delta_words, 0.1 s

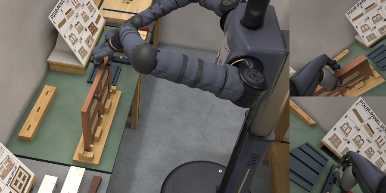R -111 1209 1538, -12 99 6, -98 -12 12, 1, tips 17 34 106, 18 57 108, 6 44 67, -10 40 60, -21 39 54. L -120 1023 1192, 0 100 0, 98 0 -18, 14, tips 15 -30 124, 24 -58 126, 6 -59 125, -10 -43 56, -22 -42 51. Camera 2125, 4 71 71, 100 -5 0

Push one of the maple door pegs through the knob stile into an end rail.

R right 17 up 29 near 43 tipaway 5 ccw 5 tipleft 4 close 1t500504498i500495498m500500498r500501498l500501499 L right 0 close 14t501483495i498510497m500506497r500500500l501501501
